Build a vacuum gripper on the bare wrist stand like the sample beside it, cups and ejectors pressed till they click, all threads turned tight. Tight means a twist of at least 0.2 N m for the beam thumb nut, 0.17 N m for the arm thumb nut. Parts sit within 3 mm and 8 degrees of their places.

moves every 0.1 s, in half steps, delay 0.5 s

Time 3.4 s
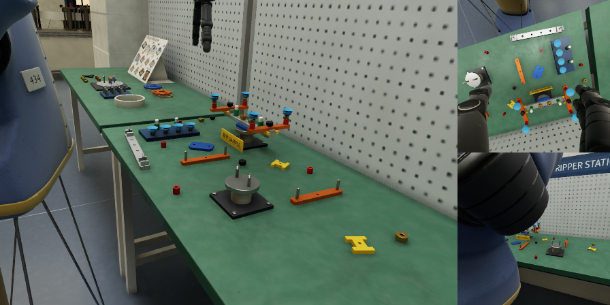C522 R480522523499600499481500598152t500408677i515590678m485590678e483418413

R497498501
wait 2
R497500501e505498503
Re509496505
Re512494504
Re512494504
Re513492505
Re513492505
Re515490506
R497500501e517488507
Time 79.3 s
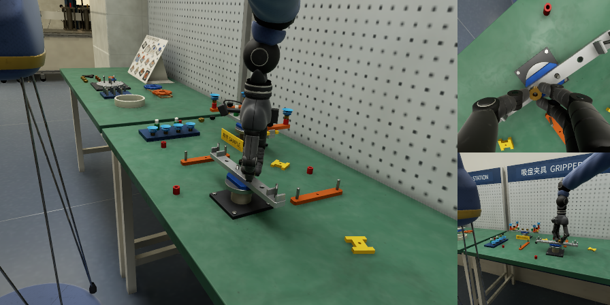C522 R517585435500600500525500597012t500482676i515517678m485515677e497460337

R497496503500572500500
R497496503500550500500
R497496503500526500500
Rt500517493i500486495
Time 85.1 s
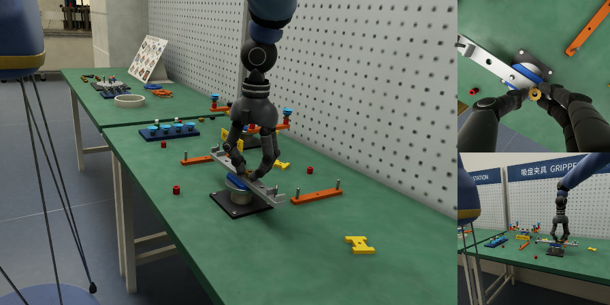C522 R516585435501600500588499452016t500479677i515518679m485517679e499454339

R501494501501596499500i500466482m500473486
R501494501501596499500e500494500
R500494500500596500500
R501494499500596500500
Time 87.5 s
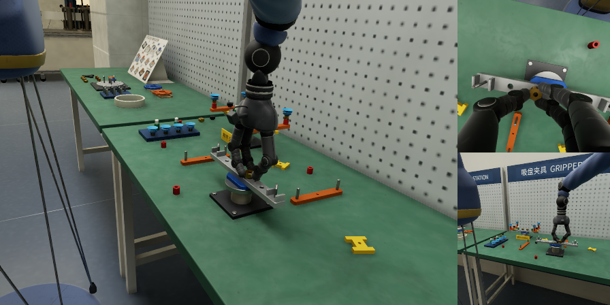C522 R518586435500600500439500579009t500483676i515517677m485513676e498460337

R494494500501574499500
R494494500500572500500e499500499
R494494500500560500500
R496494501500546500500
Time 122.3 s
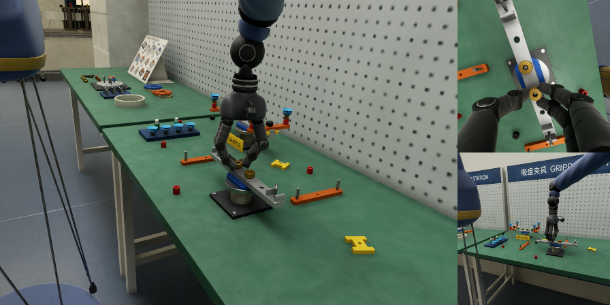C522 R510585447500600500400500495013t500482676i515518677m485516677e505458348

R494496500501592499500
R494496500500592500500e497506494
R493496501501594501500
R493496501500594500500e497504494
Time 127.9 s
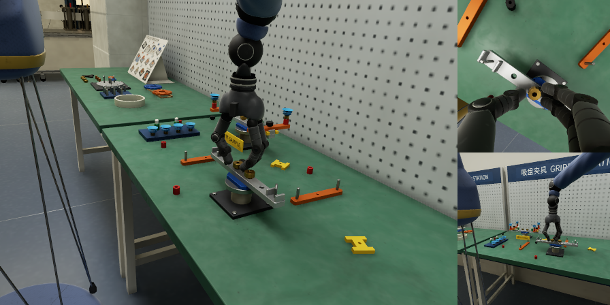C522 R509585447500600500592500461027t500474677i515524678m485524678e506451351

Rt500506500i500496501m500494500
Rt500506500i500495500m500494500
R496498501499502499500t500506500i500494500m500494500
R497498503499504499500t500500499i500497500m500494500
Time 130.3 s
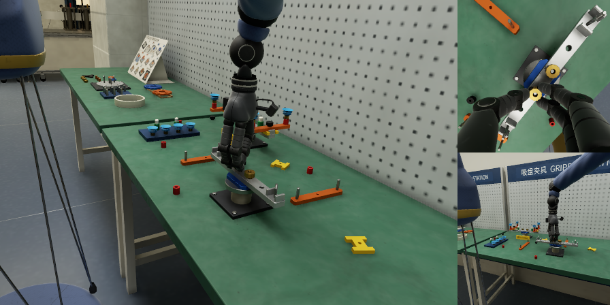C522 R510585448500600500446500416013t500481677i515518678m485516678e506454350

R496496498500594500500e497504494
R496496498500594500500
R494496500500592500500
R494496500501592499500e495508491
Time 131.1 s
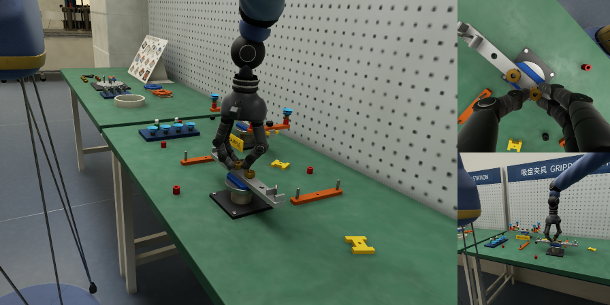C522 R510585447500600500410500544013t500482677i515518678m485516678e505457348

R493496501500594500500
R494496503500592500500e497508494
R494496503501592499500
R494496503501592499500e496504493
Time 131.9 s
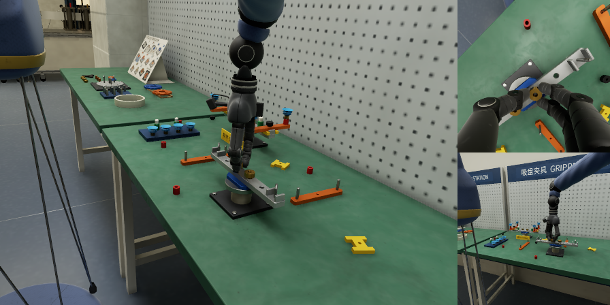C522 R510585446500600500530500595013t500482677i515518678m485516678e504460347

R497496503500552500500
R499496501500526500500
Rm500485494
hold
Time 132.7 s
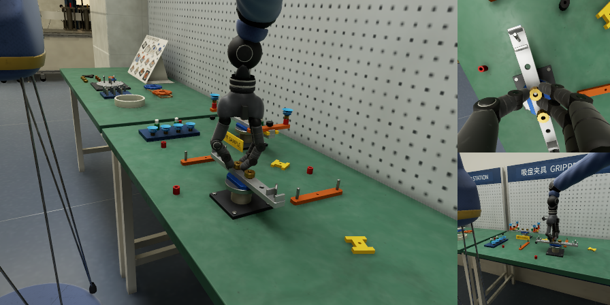C522 R509585446500600500599500516013t500482677i515518678m485516678e504462347

R497492500500462500500t500498500i500502500m500503500e497494497
R497490500500436500500t500497500i500503500m500504500e497490497
R499490501500414500500t500496500i500505500m500507500e497490494
R499492501500406500500t500496500m500507500e497494497
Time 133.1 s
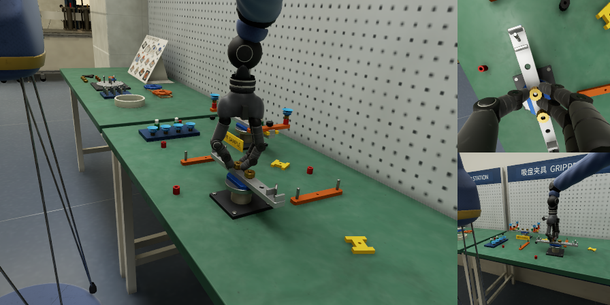C522 R509585446500600500598500518013t500481677i515518678m485516678e504462346

R499492501499404499500i500502500m500504500e499496499
R500492500499404499500m500501500e499494499
R499496501499404501500e500496500
R499496501499406501500
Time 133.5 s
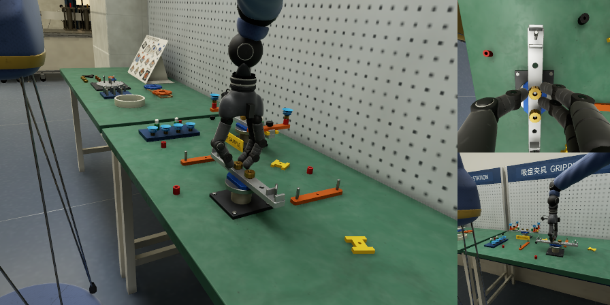C522 R509584446500600500585500553021t500477677i515521678m485520678e504461346

R499496501499406499500
R497498500499404499500e500492497
R499498501500404500500
R500496503500404500500
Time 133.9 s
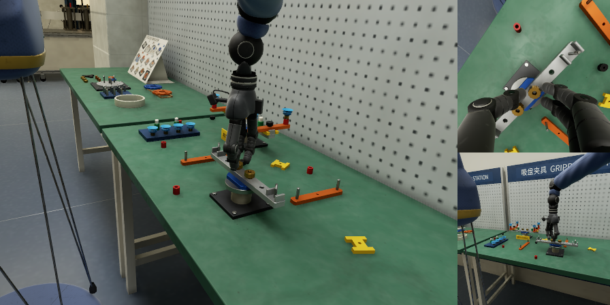C522 R510583446500600500528500596028t500474677i515524678m485525678e504459346

R499496501497406500500
R497498500497406500500e501494504
R497498503500404500500
R497496503500404500500
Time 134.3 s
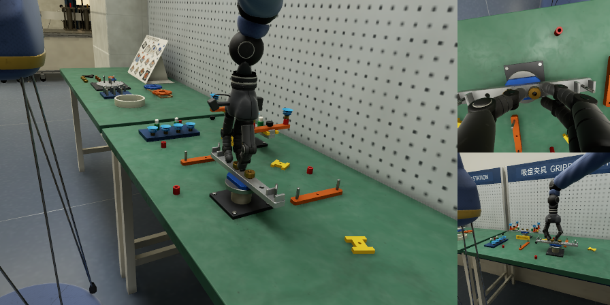C522 R510583446500600500457500590028t500474677i515524678m485525678e504458347

R497496503500404500500e500494500
R497496503500404500500
R497496503499404499500
R496498501499404499500e500494500
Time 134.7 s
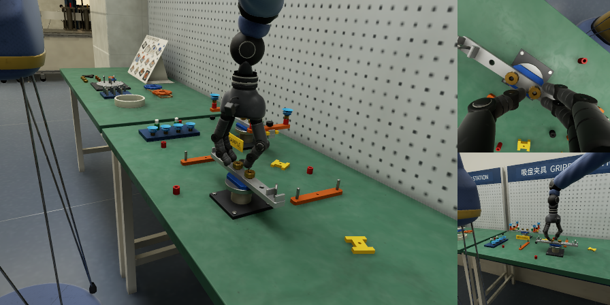C522 R510583446500600500408500540028t500474677i515524678m485525678e505457348

R494498503500406500500
R497496503500404500500
R496496501499404501500e501492501
R496498501497404500500
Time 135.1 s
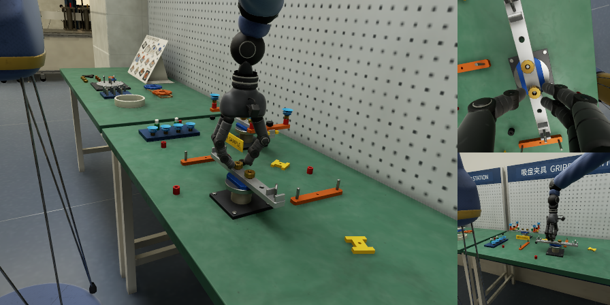C522 R510583447500600500405500468028t500474677i515524678m485525678e505455348

R496498501499404499500
R494500500500406500500e496496493
R497496500500406500500
R497500500500404500500
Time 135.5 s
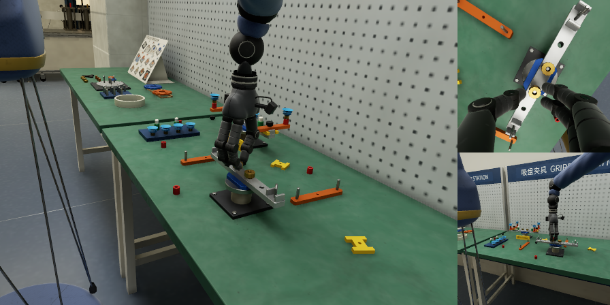C522 R510583447500600500450500413028t500474677i515524678m485525678e505454349

R497502500500404500500e499496499
R496506498499410501500
R496504498499424501500
R496502501500446500500
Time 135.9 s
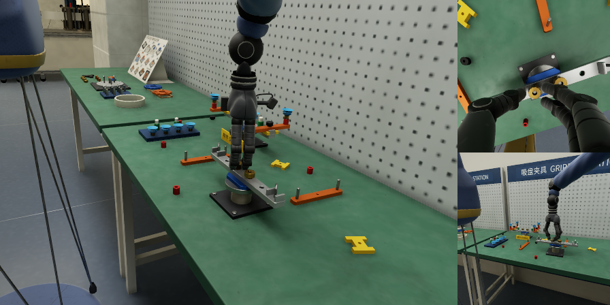C522 R509584447500600500520500402028t500474677i515524678m485525678e506452350

R497500500501472499500
R497498500
hold
hold
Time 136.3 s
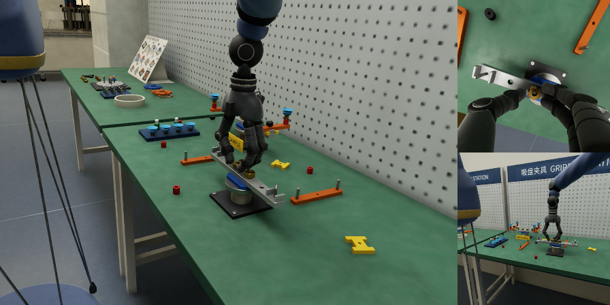C522 R509585447500600500578500438028t500474677i515524678m485524678e506451351

Rt500506500i500494500m500495500
R496498501499502499500
Rt500506500i500494500m500495500
R497496500500502500500t500506500i500494500m500495500
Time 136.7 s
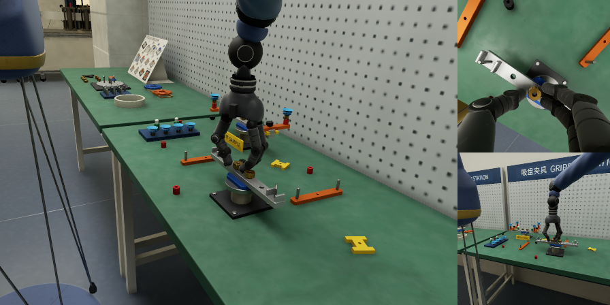C522 R509585447500600500588500453028t500474677i515524678m485524678e506452350

Rt500501500i500499500m500495500
R497498500500504500500t500501499m500494500
R497498503500510500500t500511496i500491497m500494498
R497498503500520500500t500528487i500478491m500482492
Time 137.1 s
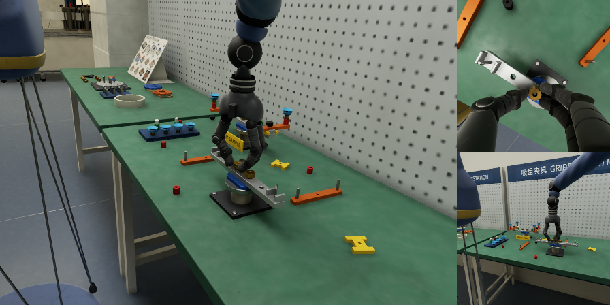C522 R509585447500600500588500453018t500479677i515520678m485520678e506452350

R497498503500538500500t500534482i500473488m500476488e500500500
R499496501500556500500
R499496501500576500500
R500496503500588500500t500537479i500470486m500473487
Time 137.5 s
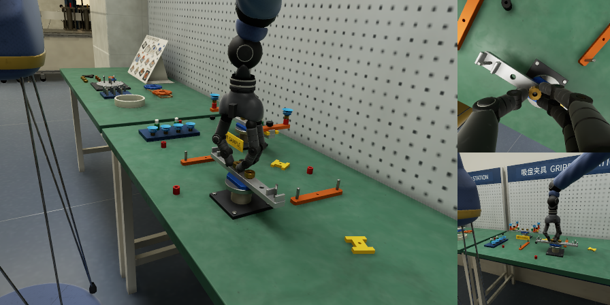C522 R509585447500600500587500450016t500479677i515519679m485516679e506452350

R500496500501594499500t500540475i500466483m500470484e497506497
R500496500501596499500t500542473i500464481m500468483
R501496501500594500500m500472484
R501496499500594500500m500472485e497504497
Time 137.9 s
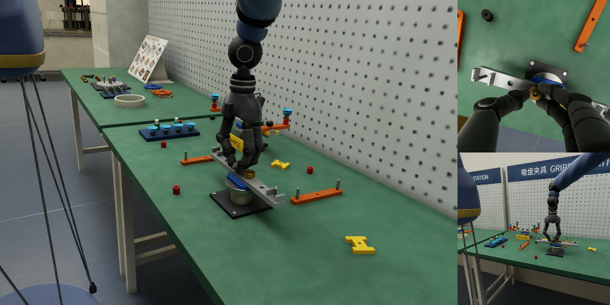C522 R509585447500600500565500424011t500482676i515517678m485515678e506452351

R501494499500596500500
R500494497500596500500
R500494497501594499500
R500494497501594499500e496506490
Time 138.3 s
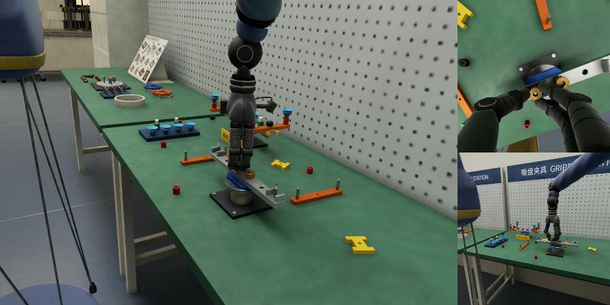C522 R509585448500600500500500400009t500483676i515517678m485512677e506454350

R499494496500594500500
R497494497500596500500
R496494496501596499500
R496494496501596499500e493504490
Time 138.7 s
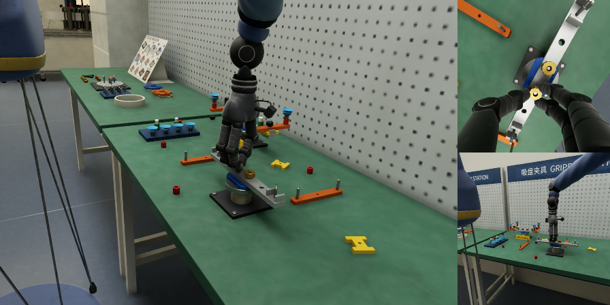C522 R510585448500600500434500425009t500483676i515517678m485512677e506455350

R496494496500594500500
R494494497500592500500
R494494497501580499500
R494494497501562499500
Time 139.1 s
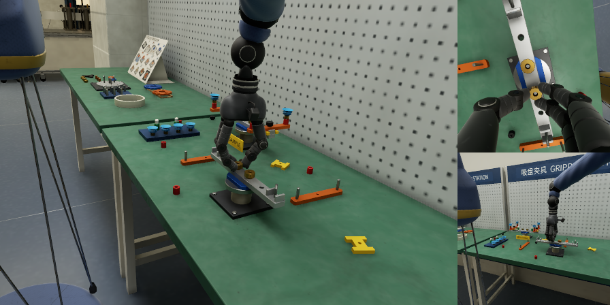C522 R510585447500600500401500488009t500483676i515517678m485512677e506457349

R493494498499536499500e500496497
hold
hold
R494494500500500500500
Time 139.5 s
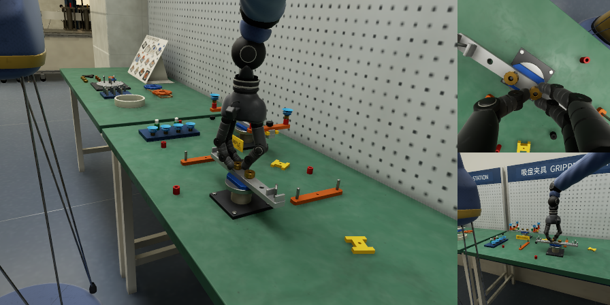C522 R511585447500600500416500554009t500483676i515517678m485512677e505458348

hold
R494494500500502500500
R494494500500516497500
R494494500500536497500
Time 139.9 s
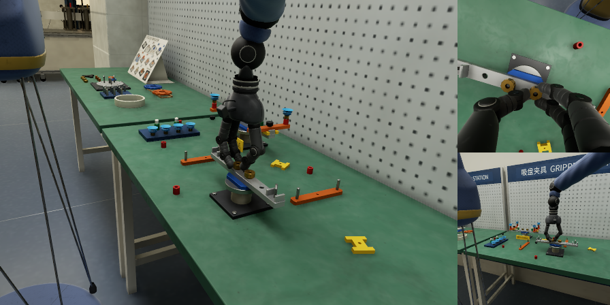C522 R511585447500600500430500572009t500483676i515517678m485512677e505458348

R494494500500552500500
R494494500500562500500e497500494
R494494500501570499500
R494494500500572497500
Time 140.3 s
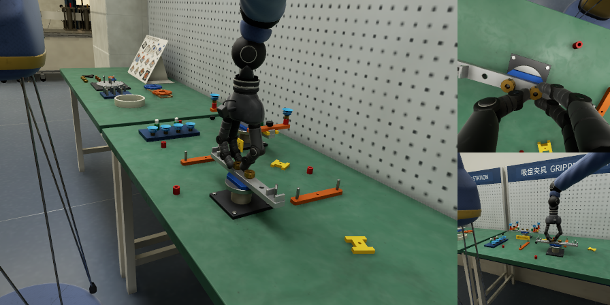C522 R511585447499600500432500573009t500483676i515517678m485512677e505458348

R494494500499560499500
R494494500500544500500
R496494501500528500500
hold
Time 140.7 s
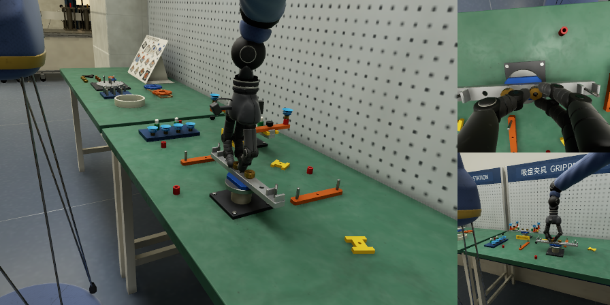C522 R510585446500600500466500594009t500483676i515517678m485512677e504459347

hold
R496494501500524500500e499498499
R496494501500546500500
R496494501500554497500
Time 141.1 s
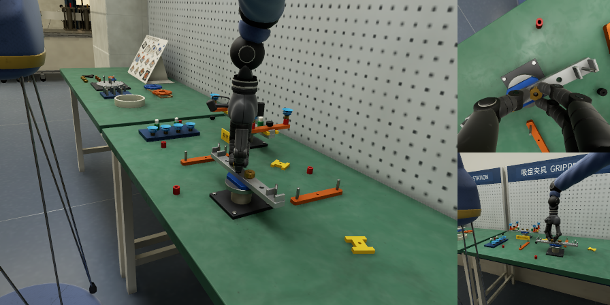C522 R510585446500600500504500600010t500483676i515517678m485513677e504460347

R496494501500552497500
R497494503500534500500e499500499
Rt500541474m500468483
hold
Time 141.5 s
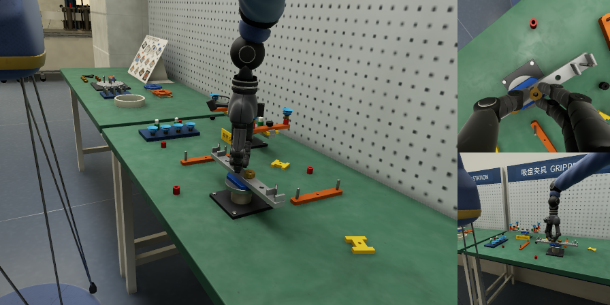C522 R510585446499600500516500599010t500483676i515517678m485514677e504460347

hold
Rt500523490i500483493m500482493
Rt500501500i500499500m500499500
Rt500499500i500501500m500501500
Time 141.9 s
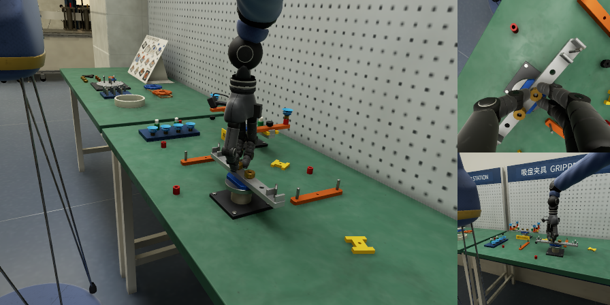C522 R509585446500600500543500590010t500483676i515515678m485516678e504461346

R501496499t500498500i500502500m500502500
Rt500498499i500503499m500503499
Rt500495499i500507499m500505499
Rt500494499i500507499m500506500
Rt500496500m500504500
Ri500502500
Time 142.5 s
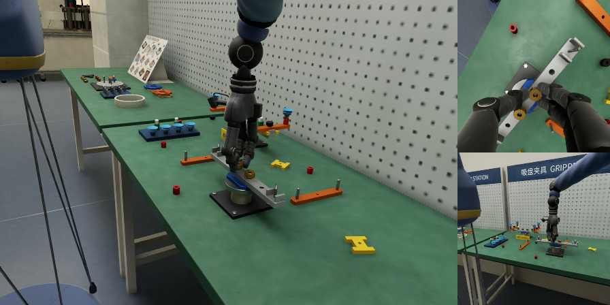C522 R509585446500600500544500590014t500480677i515516679m485518678e504461347

hold
Rt500501500i500499500
hold
Rm500499501
